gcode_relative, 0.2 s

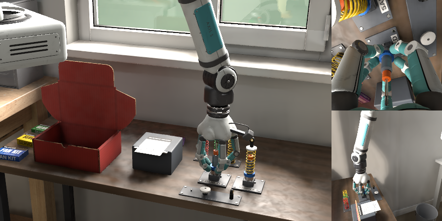R 590 -88 49, 0 0 -100, -75 66 0, 30, tips 0 -23 147, 22 -7 147, 13 19 147, -14 19 147, -22 -7 147. Base. Camera -226 -966 661, 55 75 -36, 81 -59 1

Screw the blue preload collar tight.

G91 G1 X-0.2 Y0.0 Z0.3 A0.0 B0.0 C-7.0 S22.4
M100 (thumb) 0.0 0.2 0.1
M100 (index) -3.6 1.6 0.2
M100 (middle) -2.4 -3.1 0.1
M100 (ring) 2.3 -3.0 0.2
M100 (little) 3.6 0.5 0.2
